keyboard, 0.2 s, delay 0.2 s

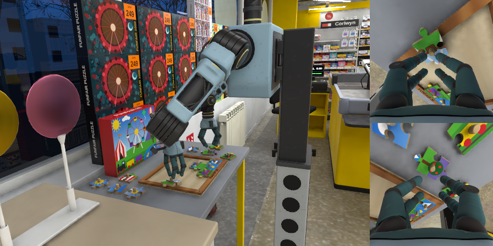R 107 454 1322, 3 99 -14, 97 0 24, 32, tips 19 -24 131, 19 24 131, -19 23 131, -19 -24 131. L -58 463 1008, 6 100 -7, -46 9 88, 15, tips 19 15 131, 19 -16 131, -19 -15 131, -19 15 131. Base. Camera 518, -1 25 97, 100 5 0

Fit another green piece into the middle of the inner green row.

L> f4 s1 x12 thumb 0 -1 0 middle 0 3 0 ring 0 -3 0
